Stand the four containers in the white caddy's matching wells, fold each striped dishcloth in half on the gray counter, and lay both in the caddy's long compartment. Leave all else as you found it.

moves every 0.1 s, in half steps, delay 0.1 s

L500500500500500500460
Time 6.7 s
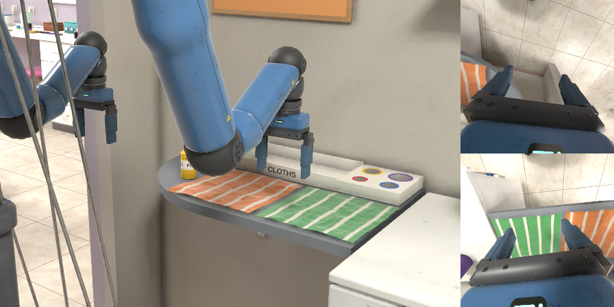C518 R530616574500600500414500551094e494582507 L416616636500600500414500551094e394583564

L493500481504500499460
L485500450511500494460
R499498498 L477500423516500490500
L472500410519500489500
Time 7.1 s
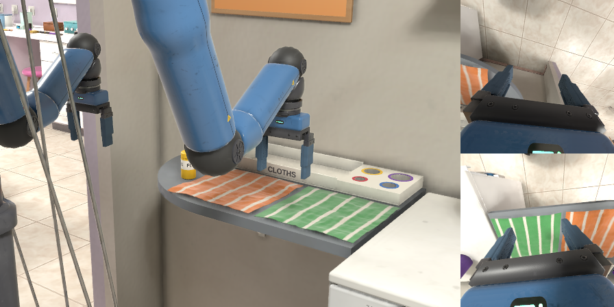C518 R530616574500600500414500551094e494582507 L414617630503600506414500551092e392586557

L471502406519500489464
L471502406519500487500
L474502416518500490500
L478502427516500490500
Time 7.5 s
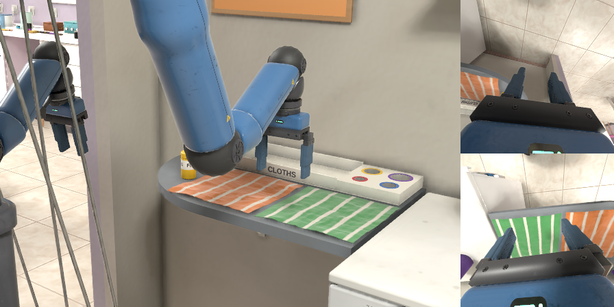C518 R529616574500600500414500551094e494582507 L407617609512597521414500551048e383592530

L487500452511500494500
L493500479
hold
hold
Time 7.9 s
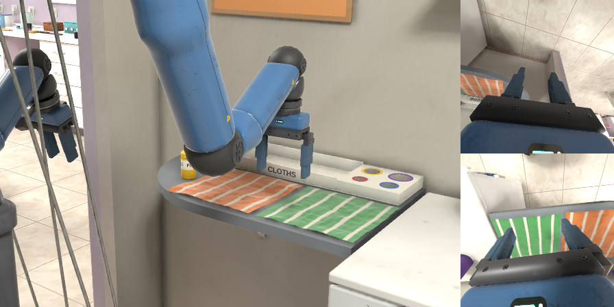C518 R530616574500600500414500551094e494582507 L405617600516595527414500551048e379590512

L501500502
hold
hold
B502501500
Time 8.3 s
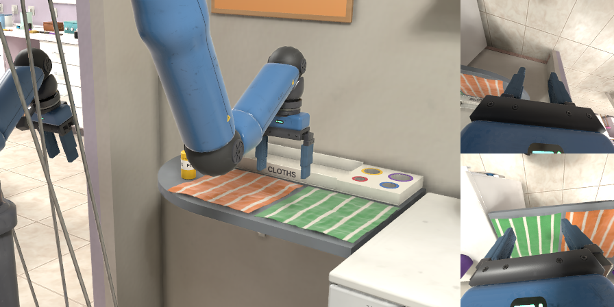C518 R530616574500600500414500551094e494582507 L405617601515595527414500551048e379590512

B506502500
B511503500
B515505500
B519506500
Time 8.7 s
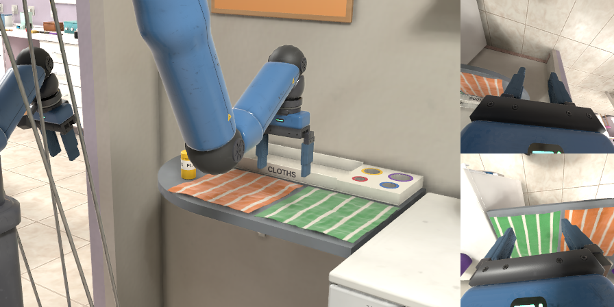C518 R530616577500600500414500551094e494582509 L405616603516595527414500551048e380590515

B523507501
B526508501
B528510500
B531510500
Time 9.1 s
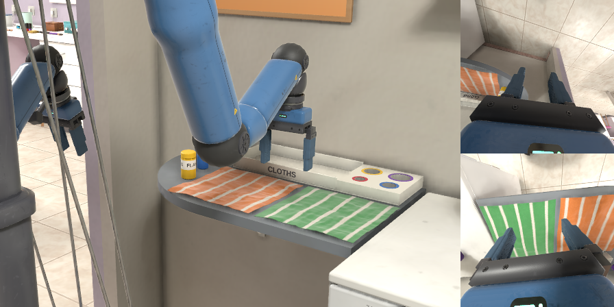C518 R533616588500600500414500551094e497582519 L408617614515595527414500551048e382591525

B534511501
B536511501
B537512501
B538512501
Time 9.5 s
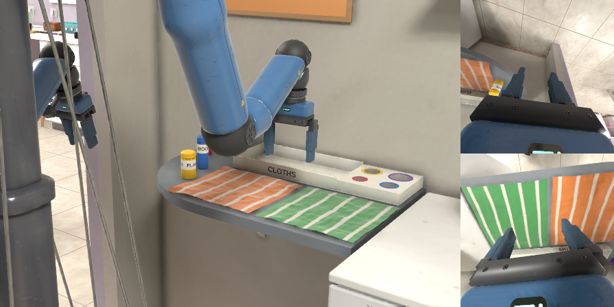C518 R536616604500600500414500551094e500582535 L411617630515595527414500551048e385591540

B539512500
B539512500
B538513501
B537513501
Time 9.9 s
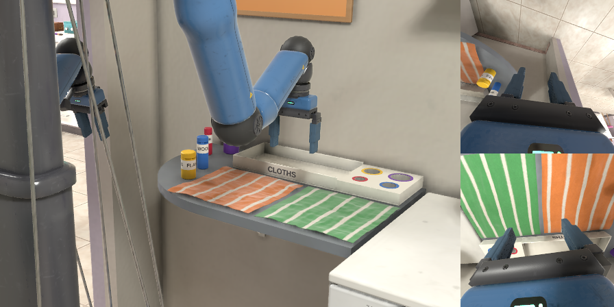C518 R540616622500600500414500551094e504582552 L415617648515595527414500550048e389591557

B537512500
B535511500
B533510501
B530509501
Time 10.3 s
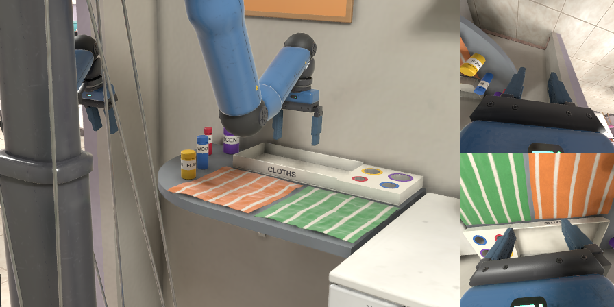C518 R543616638500600500414500551094e508582569 L418617664515595527414500550048e393591574

B528509501
B524508500
B521507500
B517505500
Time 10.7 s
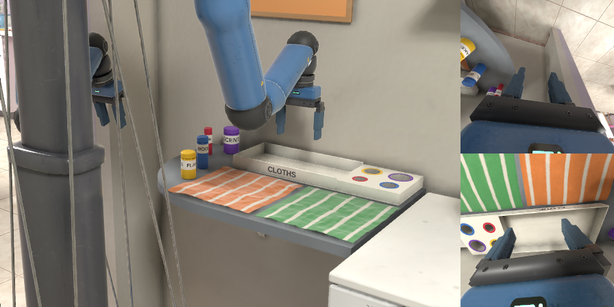C518 R546616651500600500414500550094e510582582 L421617676515595527414500550048e396591587

B513504501
B509503500
B505502500
hold
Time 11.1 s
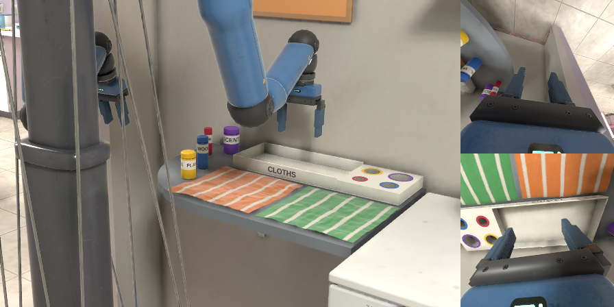C518 R547616656500600500414500550094e512582588 L422617682515595527413500550048e397591593

hold
hold
hold
hold
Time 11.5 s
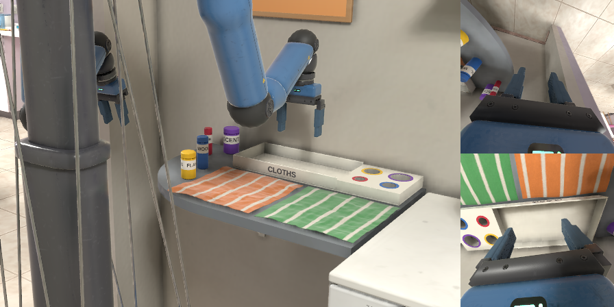C518 R547616656500600500414500550094e512582589 L422617681515595527413500550048e397591593

hold
R479502524505502496480
R456504550512502492500
R440506566518502490500
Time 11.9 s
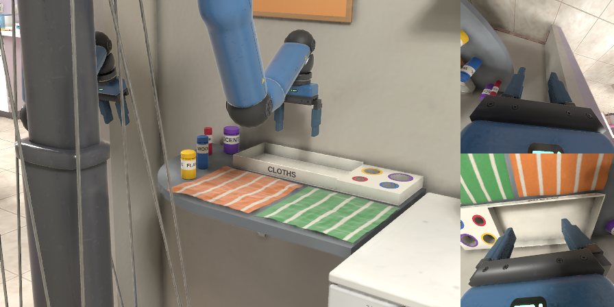C518 R544617660502600503414500551094e511582589 L422617682515595527413500550048e397591593

R433508575519504489500
R432508577519504489500
R433506579521504486500
R433506579521504486500
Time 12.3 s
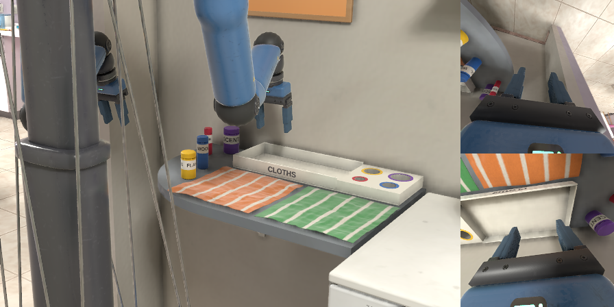C518 R530618676511598516415501553074e504582592 L422617682515595527413500550048e397591593

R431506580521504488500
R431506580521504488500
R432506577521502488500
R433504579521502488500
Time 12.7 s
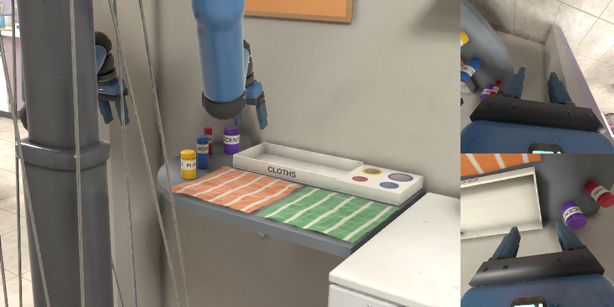C518 R515620694521593530417501556074e497581597 L422617682515595527413500550048e397591593

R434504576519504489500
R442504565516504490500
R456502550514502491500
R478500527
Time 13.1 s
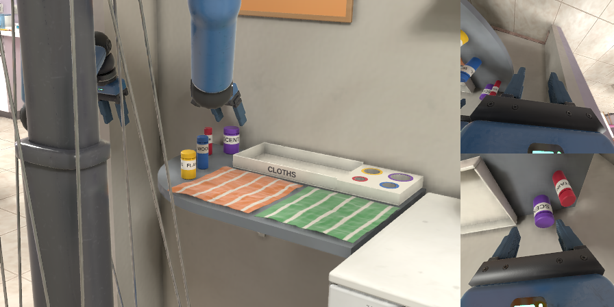C518 R501621709530586541419500558074e490576604 L422617682515595527413500550048e397591593

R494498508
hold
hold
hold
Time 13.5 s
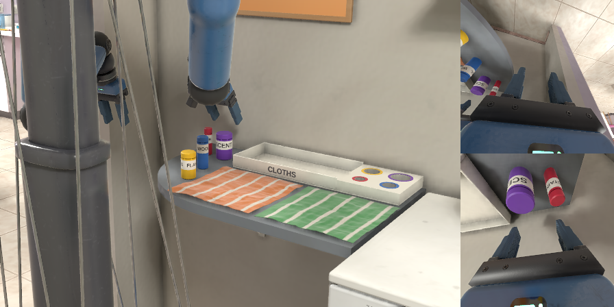C518 R499621711531585543419500558074e488574607 L422617682515595527413500550048e397591593

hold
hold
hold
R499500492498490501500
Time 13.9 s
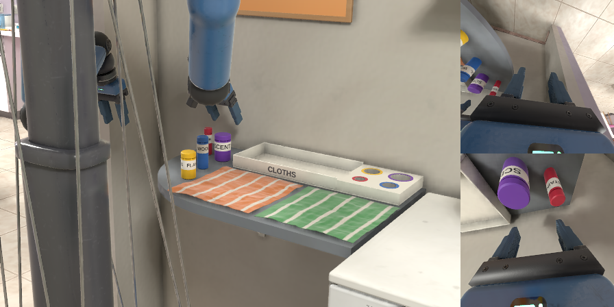C518 R499621711531585543419500558074e489574606 L422617682515595527413500550048e397591593

R498500482498478501500
R498500475496470501500
R497498473494466502500
R496498472494464502500
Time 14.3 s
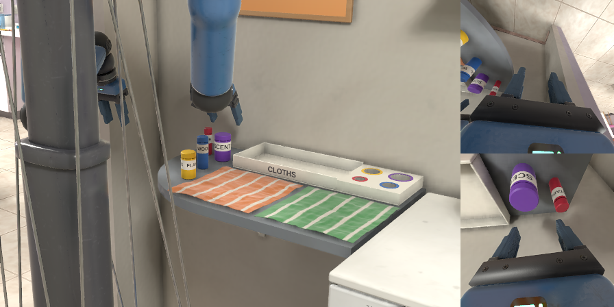C518 R499621707522586546410501543074e490578602 L422617682515595527413500550048e397591593

R496500472494464502500
R496500472494464502500
R494500472494464502500
R496502472496464501500
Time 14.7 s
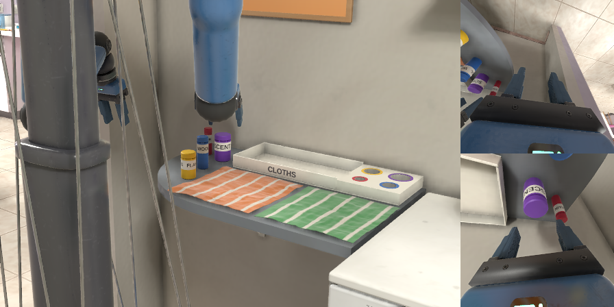C518 R498621701508588546401500517074e493581595 L422617682515595527413500550048e397591593

R495510474496466499500
R497530491496474499500
R496550508496484501500
R498556518
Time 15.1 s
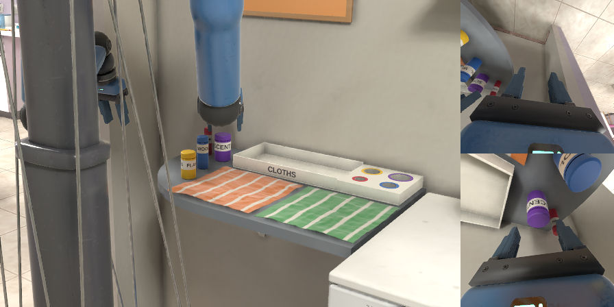C518 R497626697498590544400500494074e495583592 L422617681515595527413500550048e397591593

R498548520
R498526513
hold
R499500498
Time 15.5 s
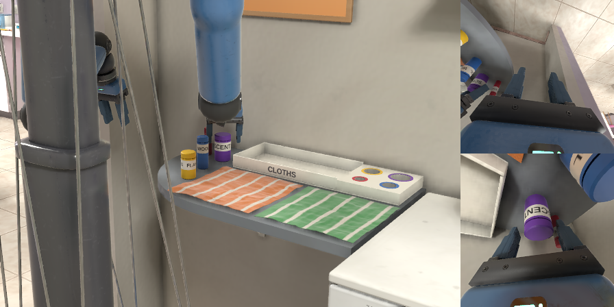C518 R496634701497590543400500493074e495581595 L422617682515595527413500550048e397591593

R499500498500500500460
R499500498500500500460
R500500500500500500460
hold
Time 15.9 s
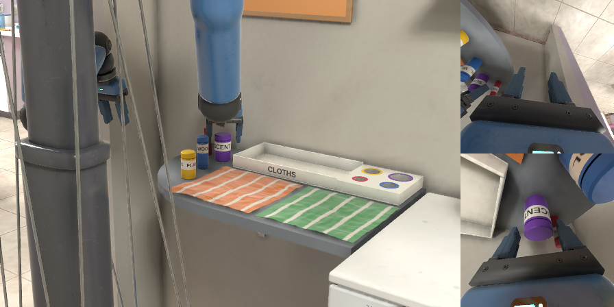C518 R496634701497590544400500493074e495581595 L422617682515595527413500550048e397591593

hold
R502498499500500500460
R502498499500500500490
R500498500500500500490
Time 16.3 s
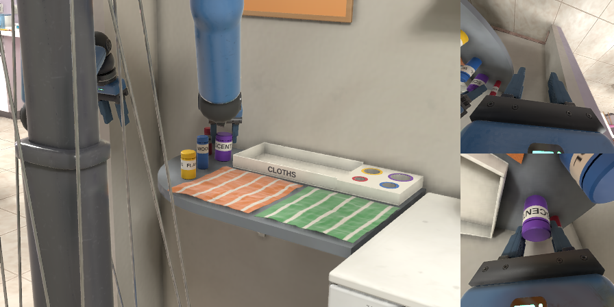C518 R497634701497590543400500493050e495581595 L422617682515595527413500550048e397591593

R500498500500500500490
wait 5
R499500498500500500523
hold
hold
hold
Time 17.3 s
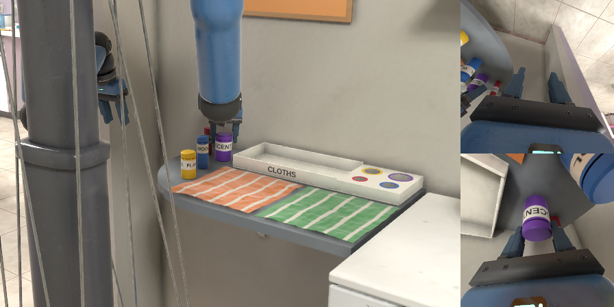C518 R497634701497590544400500493060e495581595 L422617682515595527413500550048e397591593

hold
hold
R500500494
R498498484
R498498482
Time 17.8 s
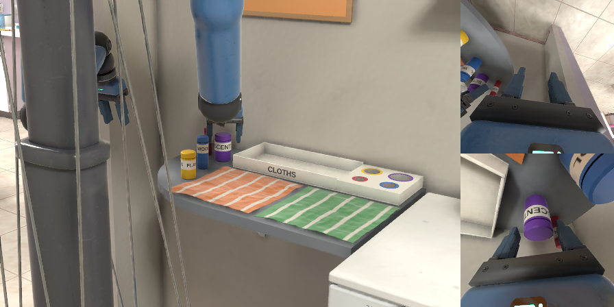C518 R497634700497590543400500493073e495582595 L422617682515595527413500550048e397591593

hold
hold
hold
R499500498
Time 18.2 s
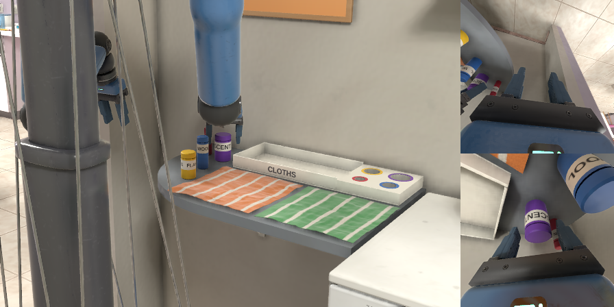C518 R496634698497590544400500493073e495583592 L422617681515595527413500550048e397591593

R499500496500500500460
R497500497500500500460
R497500499500500500460
hold
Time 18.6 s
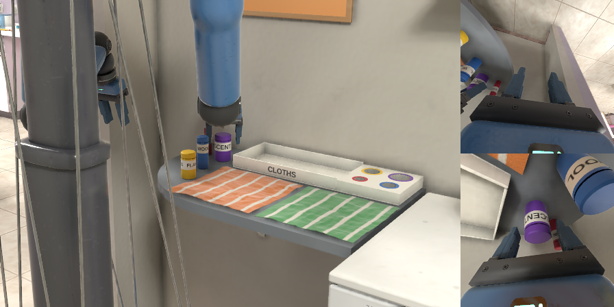C518 R496634697497590543400500493073e495583592 L422617682515595527413500550048e397591593

R500500500500500500460
R500500500500500500460
R500500500500500500490
R500500500500500500490
R500500500500500500490
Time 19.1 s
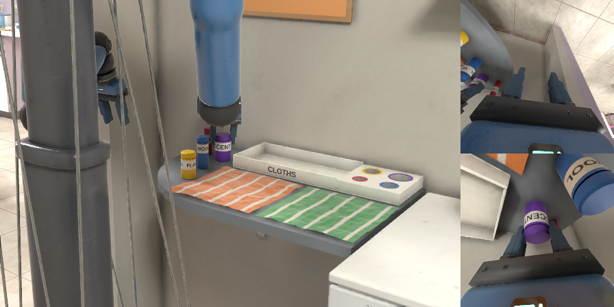C518 R496634697497590543400500493046e495583592 L422617682515595527413500550048e397591593

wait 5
R516468492
R534438484
R553428475502504499500
R565436468500508500500
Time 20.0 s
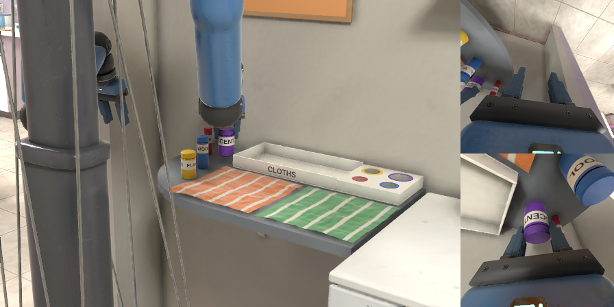C518 R499628696497590543400500493046e496584591 L422617682515595527413500550048e397591593

R580456461500512500500
R591478457500516500500
R597492455500520500500
R597498455500522500500
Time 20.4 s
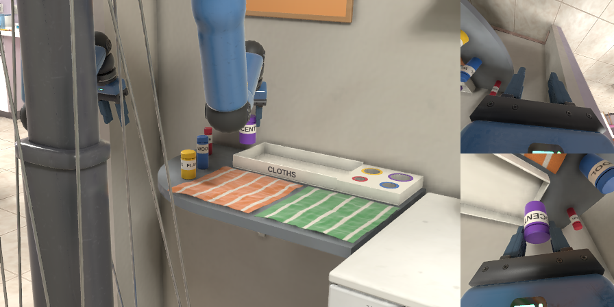C518 R516618687500590544400500501046e500585586 L422617682515595527413500550048e397591593

R597500455500522500500
R596500453499520498500
R594498454499520498500
R594498454500520500500
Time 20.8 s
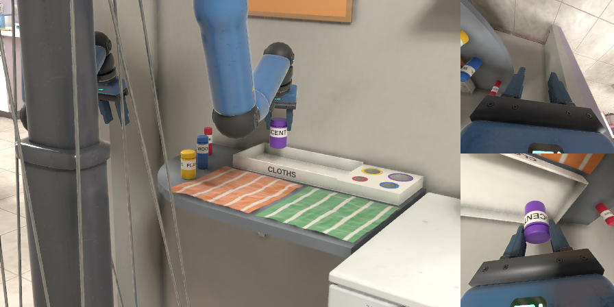C518 R538618677507590543402500517046e504587581 L422617682515595527413500550048e397591593

R594500454500522500500
R596500453499522498500
R596500453499520498500
R595498456500520500500
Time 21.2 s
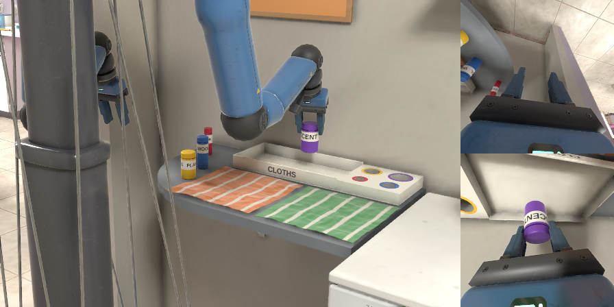C518 R559618667514590542406500533046e509587578 L422617682515595527413500550048e397591593

R595498456500522500500
R596498453499522498500
R594498454499520498500
R590498455500520500500
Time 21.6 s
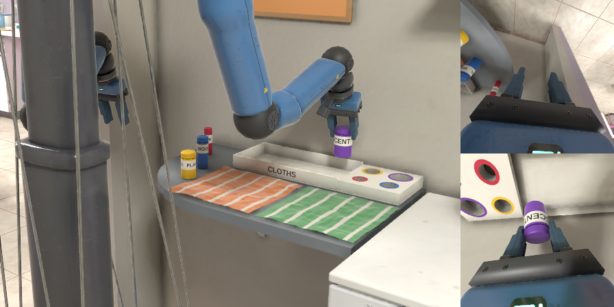C518 R580618657521590539412500547046e515586577 L422617682515595527413500550048e397591593

R574498463500516500500
R554498472500512500500
R527498486
R507498495499502498500
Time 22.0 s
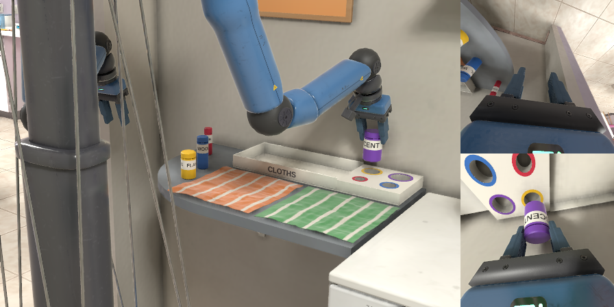C518 R596618649525590536418499558046e522584577 L422617682515595527413500550048e397591593

hold
R498498501
hold
hold
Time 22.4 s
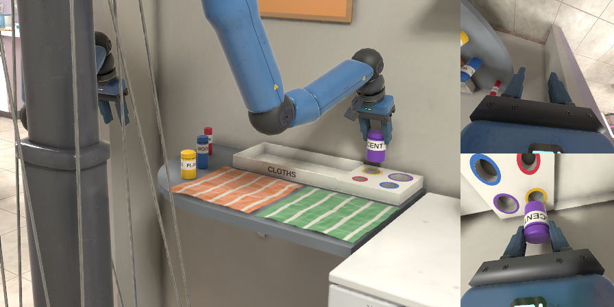C518 R597618648526590536419500558046e522583577 L422617682515595527413500550048e397591593

R518502485
R539502471
R547504464
R547504464
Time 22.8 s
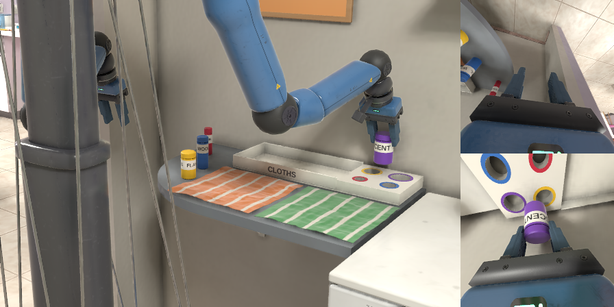C518 R603618644526590536419500558046e524583577 L422617682515595527413500550048e397591593

R541510466
R535514473
R522522484
R506530494
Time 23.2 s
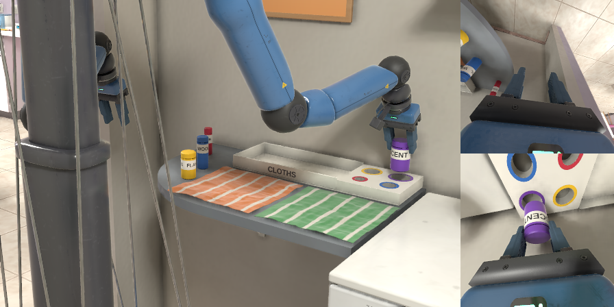C518 R611621638526590536419500558046e529582575 L422617682515595527413500550048e397591593

R499536498
R497536499
R499534498
R500530500
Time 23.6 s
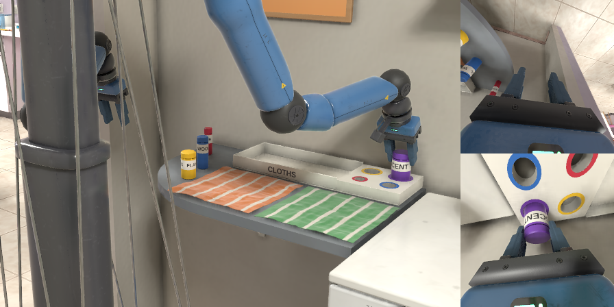C518 R612629637526590536419500558046e529582575 L422617682515595527413500550048e397591593

R500518500
hold
hold
R500500500500500500514
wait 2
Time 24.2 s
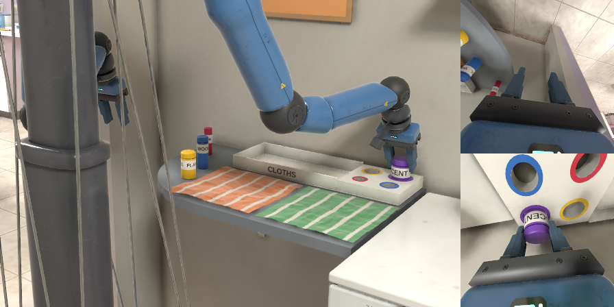C518 R612633637526590536419500558046e528582575 L422617682515595527413500550048e397590593

hold
hold
hold
R494482496
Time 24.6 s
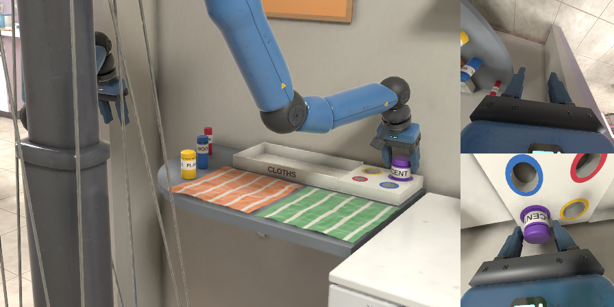C518 R612633637526590536419500558060e528582575 L422617682515595527413500550048e397591593

R483448489
R461436492500498500500
R430450506500494500500
R407470520500492500497
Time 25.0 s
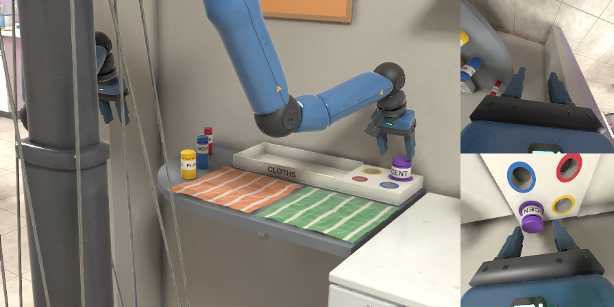C518 R606623636525590536418500557060e525584573 L422617682515595527413500550048e397590593

R399486527500492500500
R396496530501492502500
R396500530501492502500
R398498530500492500500
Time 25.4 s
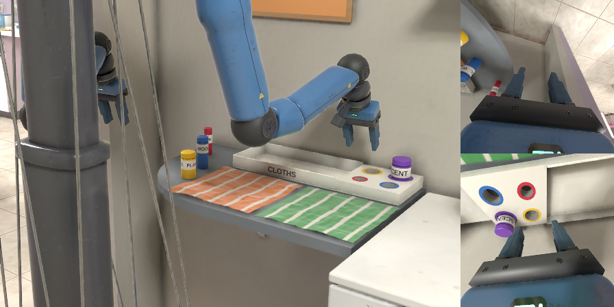C518 R584620642523590537415500553057e513588570 L422617682515595527413500550048e397591593

R398496530500492500500
R398498530501492502500
R397498532501492502500
R399498532500492500500
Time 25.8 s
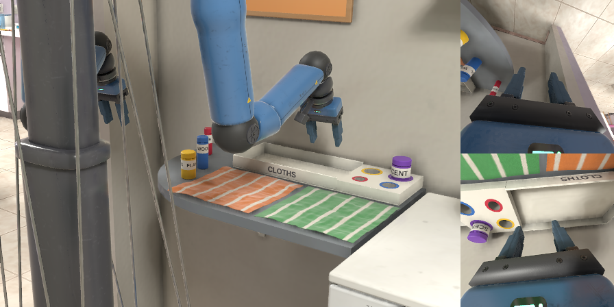C518 R561620649521590539412500548057e503590566 L422617682515595527413500550048e397591593

R398498530500490500500
R398496530501490502500
R398496530501492502500
R398496530501492502500
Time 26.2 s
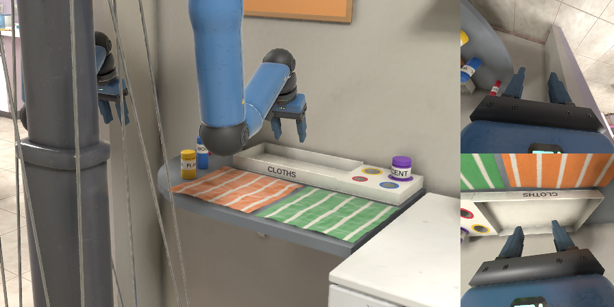C518 R538619656519590540409500542057e498591563 L422617682515595527413500550048e397591593

R398498530500492500500
R398498530500492500500
R398498530501490502500
R400498529501490502500
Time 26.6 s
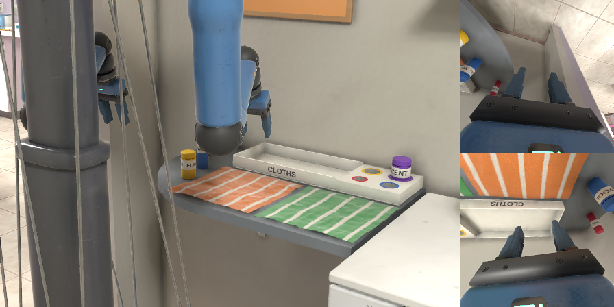C518 R516618662517590541407501536057e495591563 L422617682515595527413500550048e397591593

R400496529500492500500
R398496530501492502500
R400496529499492503500
R414496526498492501500
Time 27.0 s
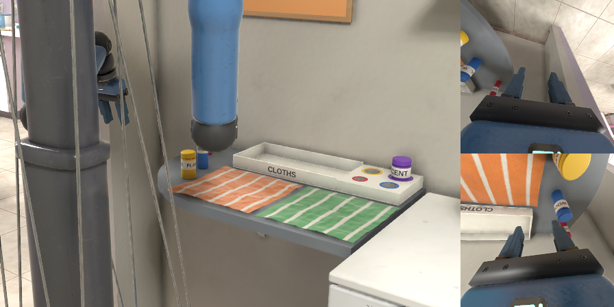C518 R493618669514590542405500531057e493591568 L422617682515595527413500550048e397591593

R435498521500494500500
R460500512
R484498503
hold
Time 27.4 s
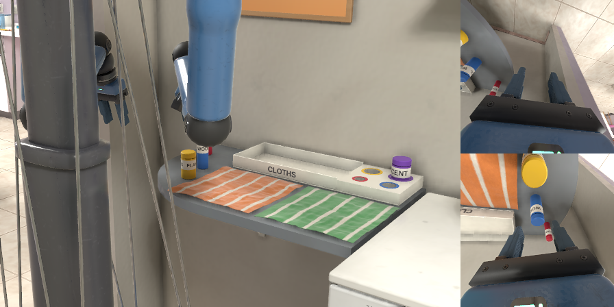C518 R481617673513590542404501527057e489589574 L422617682515595527413500550048e397591593

hold
hold
hold
R502530512
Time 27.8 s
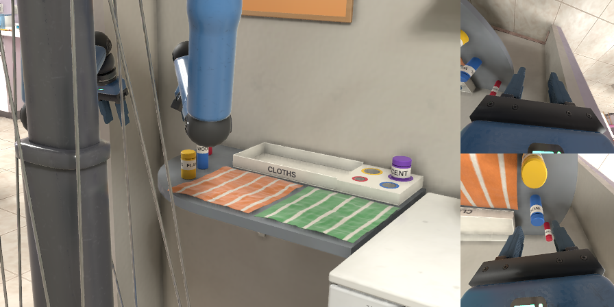C518 R481617673512590542404500527057e489589573 L422617682515595527413500550048e397591593

R505558521
R508560523
R507550521
R503528514
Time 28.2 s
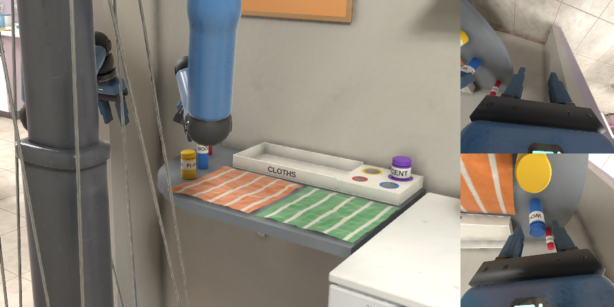C518 R482628677512590542404500527057e489589574 L422617682515595527413500550048e397591593

hold
hold
R499500498500500500460
R500500500500500500460
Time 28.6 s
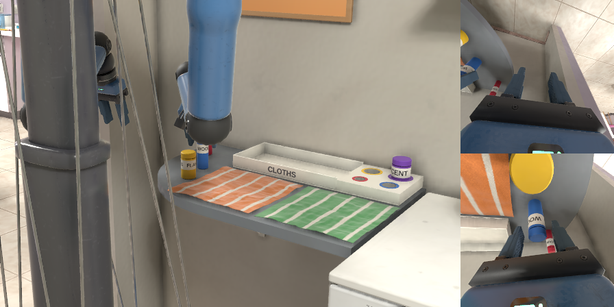C518 R482630678512590542404500527057e489589575 L422617682515595527413500550048e397591593

R502500499500500500460
hold
R500500500500500500460
R500498500500500500490
